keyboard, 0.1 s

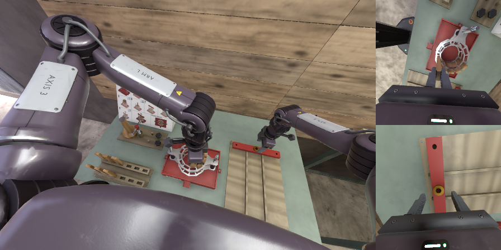R 417 705 354, 0 100 0, -25 0 -97, 66. L 24 523 209, 0 100 0, -1 0 100, 11. Base. Camera 791, 0 82 58, 100 0 0

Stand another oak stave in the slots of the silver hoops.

L> f8 x11
